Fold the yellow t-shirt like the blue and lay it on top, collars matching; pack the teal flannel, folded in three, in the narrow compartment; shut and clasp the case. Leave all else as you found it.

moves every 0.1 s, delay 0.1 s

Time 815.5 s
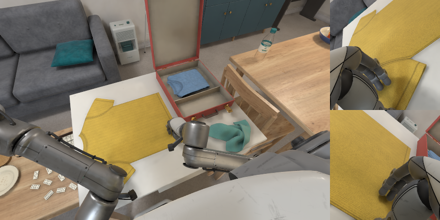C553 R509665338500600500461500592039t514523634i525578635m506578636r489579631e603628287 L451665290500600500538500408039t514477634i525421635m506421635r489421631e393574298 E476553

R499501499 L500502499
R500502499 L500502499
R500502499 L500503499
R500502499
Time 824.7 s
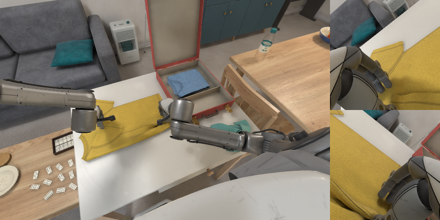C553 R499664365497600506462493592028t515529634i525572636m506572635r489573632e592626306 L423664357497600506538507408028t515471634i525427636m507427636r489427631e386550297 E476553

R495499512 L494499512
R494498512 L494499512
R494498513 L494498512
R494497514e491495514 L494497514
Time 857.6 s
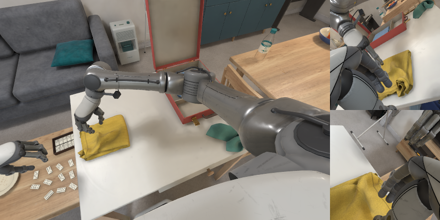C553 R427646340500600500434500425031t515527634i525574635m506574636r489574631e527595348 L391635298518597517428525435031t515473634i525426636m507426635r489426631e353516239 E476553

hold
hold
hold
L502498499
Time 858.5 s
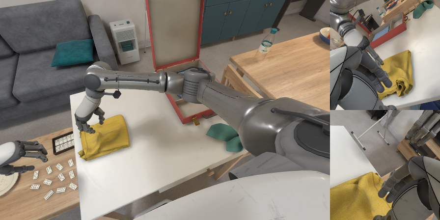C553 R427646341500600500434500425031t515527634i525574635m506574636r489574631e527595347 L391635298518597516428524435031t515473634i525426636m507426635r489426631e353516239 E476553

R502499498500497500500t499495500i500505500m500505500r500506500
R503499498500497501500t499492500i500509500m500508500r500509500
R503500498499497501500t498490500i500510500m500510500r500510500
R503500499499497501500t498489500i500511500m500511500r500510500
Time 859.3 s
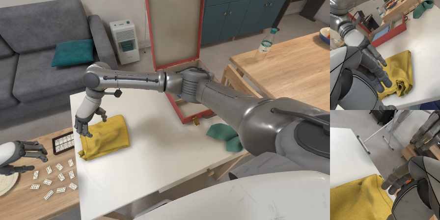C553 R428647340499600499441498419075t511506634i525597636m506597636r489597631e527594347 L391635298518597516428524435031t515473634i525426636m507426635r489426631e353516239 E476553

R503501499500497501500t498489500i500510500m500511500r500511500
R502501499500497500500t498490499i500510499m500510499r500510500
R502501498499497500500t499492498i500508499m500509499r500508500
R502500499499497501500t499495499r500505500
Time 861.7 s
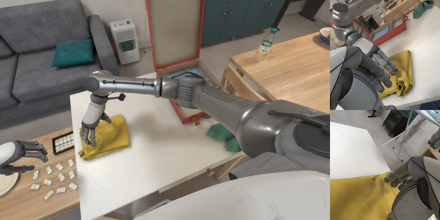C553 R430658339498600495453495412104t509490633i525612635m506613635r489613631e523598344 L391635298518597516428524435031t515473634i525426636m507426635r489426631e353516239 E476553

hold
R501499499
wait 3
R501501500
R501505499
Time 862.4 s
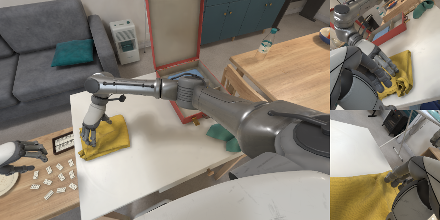C553 R430658339498600495453495412104t509490633i525612635m506613635r489613631e523598344 L391635298518597516428524435031t515473634i525426636m507426635r489426631e353516239 E476553

R501507499
R501507499
R501505499
hold
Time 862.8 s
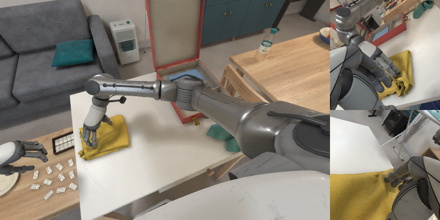C553 R430662339498600495453495412104t509490633i525612635m506613635r489613631e523600343 L391635298518597516428524435031t515473634i525426636m507426635r489426631e353516239 E476553

R502498500
R502498500
hold
R501501499
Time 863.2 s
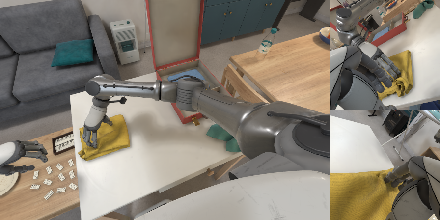C553 R430662339498600495453495412104t509490633i525612635m506613635r489613631e523600343 L391635298518597516428524435031t515473634i525426636m507426635r489426631e353516239 E476553

R501501499
R501501499
R501501499
hold
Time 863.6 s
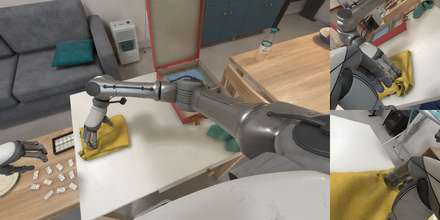C553 R430662339498600495453495412104t509490633i525612635m506613635r489613631e523600342 L391635298518597516428524435031t515473634i525426636m507426635r489426631e353516239 E476553

hold
R502500500
hold
hold
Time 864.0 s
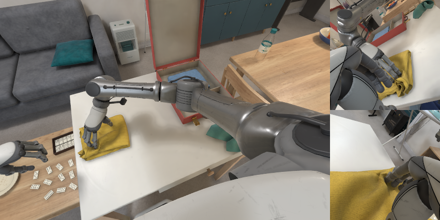C553 R430663339498600495453495412104t509490633i525612635m506613635r489613631e523600342 L391635298518597516428524435031t515473634i525426636m507426635r489426631e353516239 E476553

R501499499
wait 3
R501501499
R501502499
hold
R502500500
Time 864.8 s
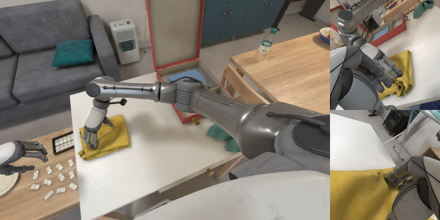C553 R430664339498600495453495412104t509490633i525612635m506613635r489613631e522601342 L391635298518597516428524435031t515473634i525426636m507426635r489426631e353516239 E476553

R502500500
R501501500
hold
R501500499
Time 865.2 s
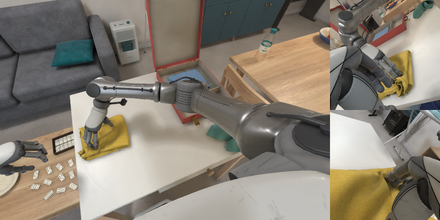C553 R430664339498600495453495412104t509490633i525612635m506613635r489613631e522601342 L391635298518597516428524435031t515473634i525426636m507426635r489426631e353516239 E476553

R502500499
hold
Rt500501500
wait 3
R502500500500502501500
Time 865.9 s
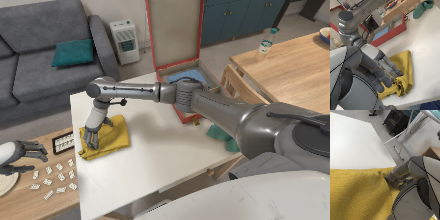C553 R430664339498600496453495412104t509489633i525612635m506613635r489613631e522601342 L391635298518597516428524435031t515473634i525426636m507426635r489426631e353516239 E476553

R504501501500504501500
R507502503500508500500
R509502505500512500500t500501500
R511501507500516501500t500501500
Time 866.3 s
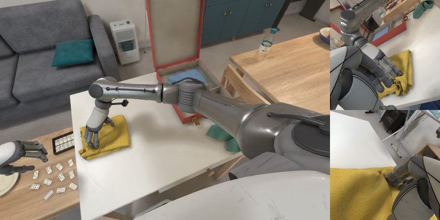C553 R431665340497600496447495416104t509490633i525612635m506613635r489613631e527603342 L391635298518597516428525435031t515473634i525426636m507426635r489426631e353516239 E476553

R513501509499519501500
R514501509499520500500
R513501509499521500500t500501500
R513501509500521501500
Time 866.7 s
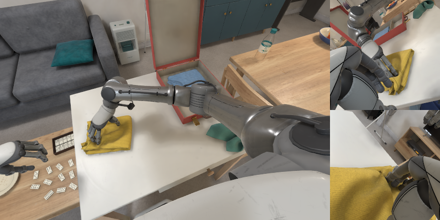C553 R435665344497600497427496432104t509491633i525612635m506613635r489613631e539606342 L391635298518597516428525435031t515473634i525426636m507426635r489426631e353516239 E476553

R513501509500520501500t500502500
R514501508500520501500t500502500
R513501508499521501500
R513501508499521501500
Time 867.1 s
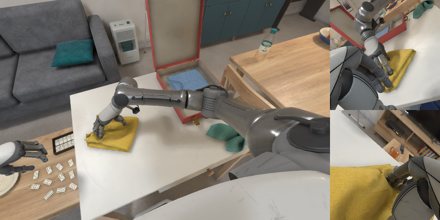C553 R440665347496600498410495456102t509494633i525612635m506613635r489613631e549611340 L391635298518597516428525435031t515473634i525426636m507426635r489426631e353516239 E476553

R513501508500520501500
R513502508500520501500
R512502508500521500500
R512501508500521500500
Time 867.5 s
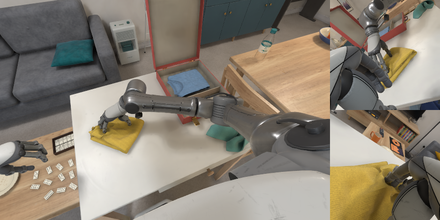C553 R445665351495600499402495483101t510495633i525612635m506613635r489613631e557616334 L391635298518597516428525435031t515473634i525426636m507426635r489426631e353516239 E476553

R512501507500520501500
R512502508500520501500
R512502508500521501500
R512502507500521500500
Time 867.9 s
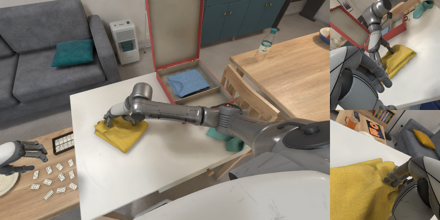C553 R449665355495600500401495512101t510495633i525612635m506613635r489613631e560623327 L391635298518597516428525435031t515473634i525426636m507426635r489426631e353516239 E476553

R511502507500521500500
R511502507501520501500
R511501507501520501500
R511501506500521500500
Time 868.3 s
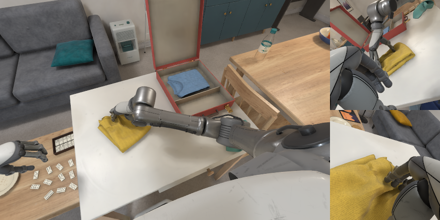C553 R453665358495600502408495539101t510496633i525612635m506613635r489613631e560629318 L391635298518597516428525435031t515473634i525426636m507426635r489426631e353516239 E476553

R511502506500521500500
R510502506501520501500
R510501506501520500500
R510502506501521500500
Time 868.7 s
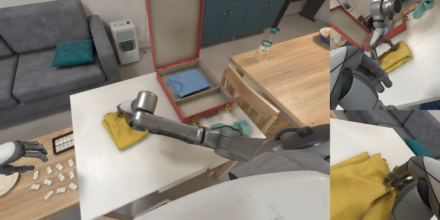C553 R456665361496600502423495564101t510496633i525612635m507613635r489613631e558635310 L391635298518597516428524435031t515473634i525426636m507426635r489426631e353516240 E476553

R509502507501521500500
R509502506501521500500
R509502506501521500500
R509502505501520500500
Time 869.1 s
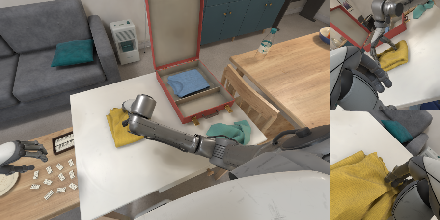C553 R460665364497600503445495583102t510495633i525612635m507613635r489613631e552638303 L391635298518597516428524435031t515473634i525426636m507426635r489426631e353516240 E476553

R509502505500520500500m500500501e490502496
R509501505500521500500e493499504
R508501506501521500500e494496509
R507502505501520500500e493496508
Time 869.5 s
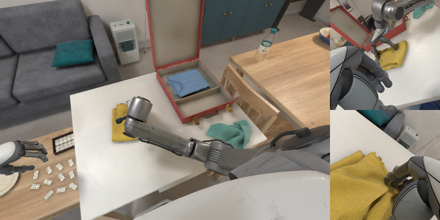C553 R463665366498600503471496596103t509494633i525612635m507613636r489613631e548638303 L391635298518597516428524435031t515473634i525426636m507426635r489426631e353516240 E476553

R507501505501520500500e492495510
R507501504501521500500e490495510
R507501505501521500500e485497505
R506501505500521500500e480499498
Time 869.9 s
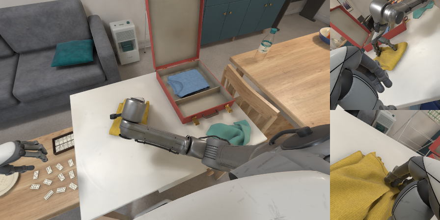C553 R466665368499600504499496600103t509493633i525612635m507613636r489613631e545637306 L391635298518597516428524435031t515473634i525426636m507426635r489426631e353516240 E476553

R506502504500521499500m499500499e477500495
R505501503501521499500e477499495
R504501503501520499500
R504501502501518500500
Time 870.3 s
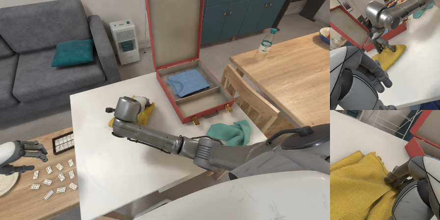C553 R468665370501600504527496596103t509493633i525612635m506613635r489613631e536636304 L391635298518597516428524435031t515473634i525426636m507426635r489426631e353516240 E476553

R503501501501515500500
R502501501501511500500
R501501500500507499500
R501501500
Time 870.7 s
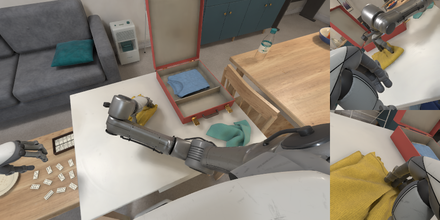C553 R469665371501600504545496589103t509493633i525612635m506613635r489613631e531636303 L391635298518597516428524435031t515473634i525426636m507426635r489426631e353516240 E476553

Rm500500501
hold
R501501499501501500500
hold
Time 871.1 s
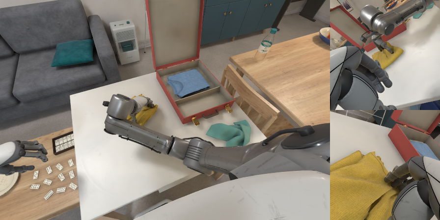C553 R468665370502600503546496589103t509494633i525612635m506613636r489613631e530636303 L391635298518597516428524435031t515473634i525426636m507426635r489426631e353516240 E476553

hold
hold
hold
hold
hold
hold
Rm500500499
hold
hold
hold
hold
hold
hold
Rm500500501
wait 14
Rm500500499
hold
hold
hold
hold
hold
Rm500500501
hold
hold
R501496500501500500500t501505502i500496500m500498500r500499500
R501491500501499500500t501509502i500492501m500495500r500495500
R501487500t502511501i500490501m500492500r500492500
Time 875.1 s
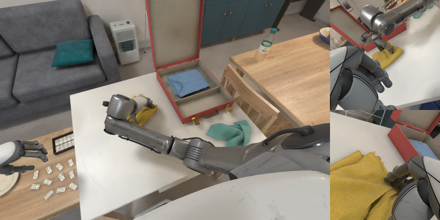C553 R468664370501600504546496589099t510495634i525609635m507612635r489612631e531636303 L391635298518597516428524435031t515473634i525426636m507426635r489426631e353516240 E476553

R501486500500499500500t502509500i500490500m500490500r500490500
R501487500t501507499i500490500m500489500r500490500
R501487500500499500500t501507500i500490500m500489500r500490500
R501488499t501509500i500490500m500489500r500490500
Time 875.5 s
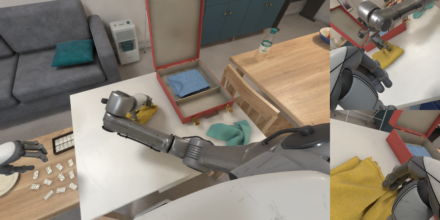C553 R469659370501600504545496589074t512507634i525596635m507599635r489600631e530635304 L391635298518597516428524435031t515473634i525426636m507426635r489426631e353516239 E476553

R501488499500498500500t502510500i500489500m500490500r500489500e501497508
R501489500499491499500t501509500i500489500m500490500r500489500e507497510
R501488502499484499500t501508500i500495500m500489500r500489500
R500488504499481500500t500502500i500495500m500495500r500495500
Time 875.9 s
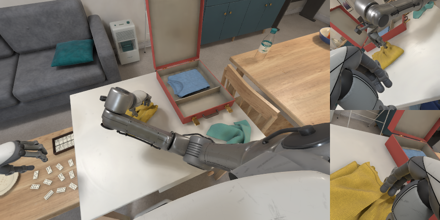C553 R468654370502600503537496593049t513519634i525582636m507586635r489586631e533634307 L391635298518597516428525435031t515473634i525426636m507426635r489426631e353516239 E476553

R499489506499481501500t500502500m500495500r500495500
R498489508499481501500t500502500m500499500
R497489509499481500500t501509498i500495499m500496499
R497489509499480500500t500502500i500499500m500499500
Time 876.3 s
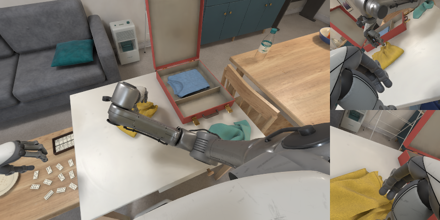C553 R467650373501600502510497599041t514522634i525579636m507580635r489579631e539633312 L391635298518597516428524435031t515473634i525426636m507426635r489426631e353516239 E476553

R497490510499480501500t500499500i500501500m500499500e516491518
R498490509499481501500
R498491509499481501500i500501500
R498492508499481501500
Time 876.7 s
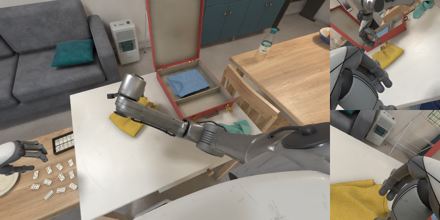C553 R466646377501600501482499598040t514523634i525579635m507579635r489579631e545629318 L391635298518597516428524435031t515473634i525426636m507426635r489426631e353516239 E476553

R498493507499481501500
R499494505500481501500
R499495504500482500500
R499495504500482500500
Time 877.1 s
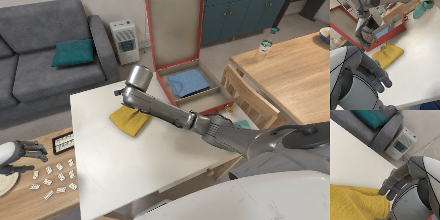C553 R464644380501600501456499590040t514523634i525579635m507579635r489579631e551626323 L391635298518597516428525435031t515473634i525426636m507426635r489426631e353516239 E476553

R499495504500482501500
R499496503500482501500
R499496503500482501500
R498496503499482501500
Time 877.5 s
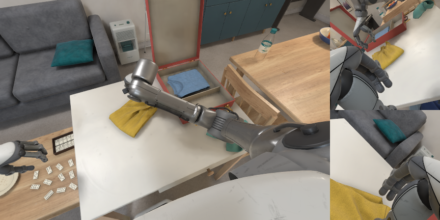C553 R463643381501600501437500578040t514523634i525579635m507579635r489579631e554623327 L391635298518597516428524435031t515473634i525426636m507426635r489426631e353516239 E476553

R498496502499482500500
R498496502500482500500
R499497502500482500500
R498497501499483501500
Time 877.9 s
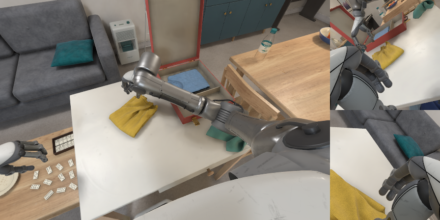C553 R462641383501600501417500556040t514523634i525579635m507579635r489579631e559617333 L391635298518597516428524435031t515473634i525426636m507426635r489426631e353516239 E476553

R499498501499483501500
R498498500500482501500
R499498500500483500500
R500499500500489500500
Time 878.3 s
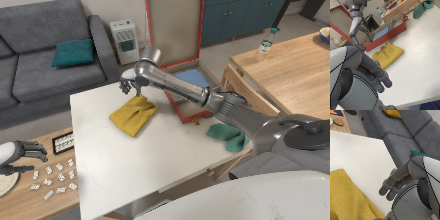C553 R460641383500600501406500533040t514523634i525579635m507579635r489579631e560612338 L391635298518597516428524435031t515473634i525426636m507426635r489426631e353516239 E476553

hold
hold
hold
L502499500500499500500
R501499499 L505498501499497498500
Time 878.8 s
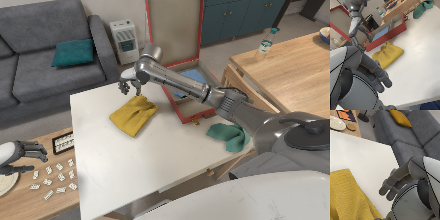C553 R460641383500600501404500527040t514523634i525579635m507579635r489579631e560611338 L391635298518597516428524435031t515473634i525426636m507426635r489426631e353516239 E476553

L511497502496494494500
L518496503493490489500
L525495506490486484500
L531493508487481479500
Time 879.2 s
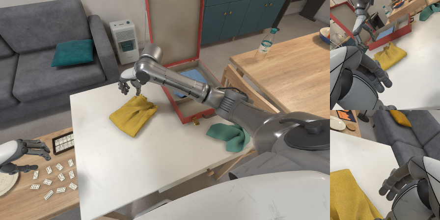C553 R460641383500600501404500527040t514523634i525579635m507579635r489579631e560611338 L396634299527595512439527426031t515473634i525426636m507426635r489426631e353518241 E476553

L536489512485477474500
L539486514481474469500
L541482518478471464500e497520507
L542479522475468459500e496523506
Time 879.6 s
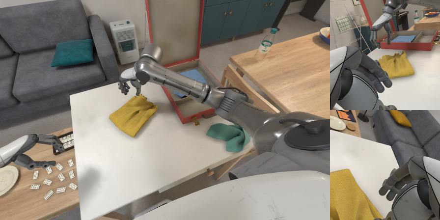C553 R460641383500600501404500527040t514523634i525579635m507579635r489579631e560611338 L412629304559581504477521405031t515473634i525426636m507426635r489426631e352523244 E476553

L539476526472466454500e496528505
L534473529469465449500e496527505
L528473532466464446500e497531504
L520475534464463442500e497532503
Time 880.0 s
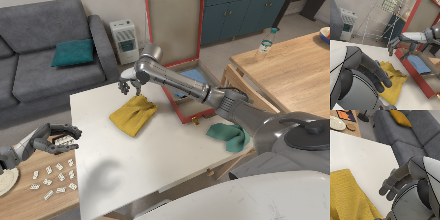C553 R460640383500600501404500527040t514523634i525579635m507579635r489579631e560611338 L428618316593532517525477406031t515473634i525426636m507426635r489426631e351533246 E476553

L512480535462463439500e498534503
L503486534461462436500e499535502
Re500496502 L497494531460462434500e499535500
L492504526460463433500
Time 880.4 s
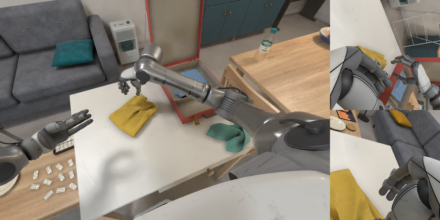C553 R460640383500600501404500527040t514523634i525579635m507579635r489579631e560611339 L431608332574476563513414452031t515473634i525426636m507426635r489426631e350546246 E476553

L490513520460463433500
L489521513461463433500
L492526506462464434500
L496530499463465436500e503532493
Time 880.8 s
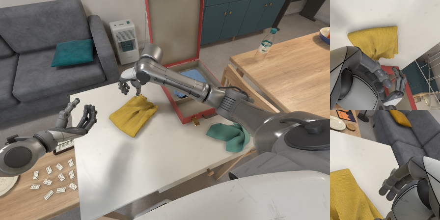C553 R460641383500600501404500527040t514523634i525579635m507579635r489579631e561611339 L424615342505486599440420492031t515473634i525426636m507426635r489426631e350561243 E476553

L502531493464466438500e503529493
L507530489466467441500e504529492
L510527486468468445500
L513523485470471450500
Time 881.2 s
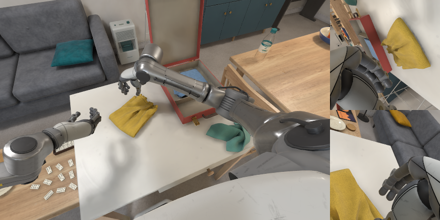C553 R460640383500600501404500527040t514523634i525579635m507579635r489579631e561610339 L423628340473541587404479481031t515473634i525426636m507426635r489426631e351569241 E476553

L515519484472473455500
L516515485475476460500
L515511486478479466500
L514508488481482471500e503512494
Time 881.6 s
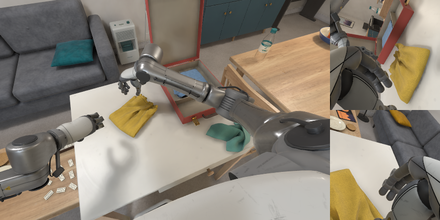C553 R460640383500600501404500527040t514523634i525579635m507579635r489579631e561610339 L430640331492588548425526439031t515473634i525426636m507426635r489426631e353581235 E476553

L512505490484485477500
L509503493488488482500
L507502495492492488500
L504500497496496494500
